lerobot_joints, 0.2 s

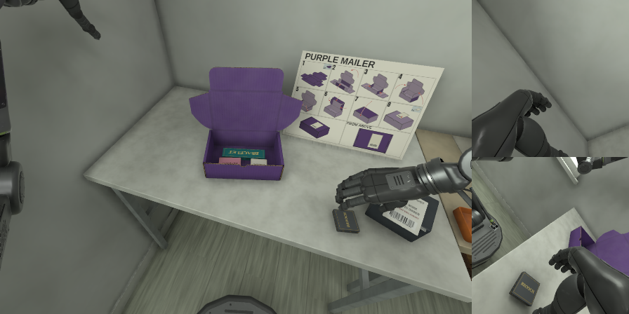R joints 80 85 -82 120 113 -57 -65, 360 -286 101, 17 0 -99, 5 100 0, 81, tips 15 -2 124, 21 95 125, 4 95 126, -13 95 122, -28 96 106. L joints 72 41 -15 97 42 -75 14, 619 330 431, 64 -6 -77, -76 7 -64, 84, tips 15 3 125, 21 -96 125, 4 -96 125, -13 -96 122, -27 -95 107. Torso joints 257. Base. Head 3 44. Camera 108 4 545, 67 4 -74, 5 -100 0
{"right_j1.pos": 79.6, "right_j2.pos": 84.7, "right_j3.pos": -82.4, "right_j4.pos": 120.0, "right_j5.pos": 113.3, "right_j6.pos": -56.6, "right_j7.pos": -64.8, "right_grip.pos": 85, "right_thumb_x.pos": 15.0, "right_thumb_y.pos": -1.8, "right_thumb_z.pos": 124.4, "right_index_x.pos": 21.4, "right_index_y.pos": 94.5, "right_index_z.pos": 125.3, "right_middle_x.pos": 4.0, "right_middle_y.pos": 94.5, "right_middle_z.pos": 125.5, "right_ring_x.pos": -12.6, "right_ring_y.pos": 94.9, "right_ring_z.pos": 122.0, "right_little_x.pos": -27.7, "right_little_y.pos": 96.0, "right_little_z.pos": 106.3, "left_j1.pos": 72.0, "left_j2.pos": 41.2, "left_j3.pos": -15.2, "left_j4.pos": 97.0, "left_j5.pos": 42.0, "left_j6.pos": -75.5, "left_j7.pos": 14.2, "left_grip.pos": 88, "left_thumb_x.pos": 15.2, "left_thumb_y.pos": 2.9, "left_thumb_z.pos": 124.7, "left_index_x.pos": 20.8, "left_index_y.pos": -96.2, "left_index_z.pos": 125.5, "left_middle_x.pos": 4.4, "left_middle_y.pos": -96.2, "left_middle_z.pos": 125.4, "left_ring_x.pos": -12.5, "left_ring_y.pos": -96.4, "left_ring_z.pos": 121.5, "left_little_x.pos": -27.1, "left_little_y.pos": -95.5, "left_little_z.pos": 106.8, "t1.pos": 257.1, "forward.pos": 0.0, "left.pos": 0.0, "turn_left.pos": 0.0, "pan.pos": 3.0, "tilt.pos": 44.0}

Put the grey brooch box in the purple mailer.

{"right_j1.pos": 78.0, "right_j2.pos": 84.5, "right_j3.pos": -83.2, "right_j4.pos": 119.8, "right_j5.pos": 111.9, "right_j6.pos": -54.8, "right_j7.pos": -65.5, "right_grip.pos": 85, "right_thumb_x.pos": 15.0, "right_thumb_y.pos": -1.7, "right_thumb_z.pos": 124.4, "right_index_x.pos": 21.4, "right_index_y.pos": 94.7, "right_index_z.pos": 125.2, "right_middle_x.pos": 4.0, "right_middle_y.pos": 94.7, "right_middle_z.pos": 125.5, "right_ring_x.pos": -12.5, "right_ring_y.pos": 95.1, "right_ring_z.pos": 122.0, "right_little_x.pos": -27.7, "right_little_y.pos": 96.1, "right_little_z.pos": 106.3, "left_j1.pos": 72.0, "left_j2.pos": 41.2, "left_j3.pos": -15.2, "left_j4.pos": 97.0, "left_j5.pos": 42.0, "left_j6.pos": -75.5, "left_j7.pos": 14.2, "left_grip.pos": 88, "left_thumb_x.pos": 15.0, "left_thumb_y.pos": 3.6, "left_thumb_z.pos": 124.5, "left_index_x.pos": 20.8, "left_index_y.pos": -96.2, "left_index_z.pos": 125.5, "left_middle_x.pos": 4.5, "left_middle_y.pos": -96.3, "left_middle_z.pos": 125.4, "left_ring_x.pos": -12.5, "left_ring_y.pos": -96.6, "left_ring_z.pos": 121.5, "left_little_x.pos": -27.5, "left_little_y.pos": -97.4, "left_little_z.pos": 106.5, "t1.pos": 257.1, "forward.pos": 0.1, "left.pos": 0.1, "turn_left.pos": 0.0, "pan.pos": 3.0, "tilt.pos": 44.0}
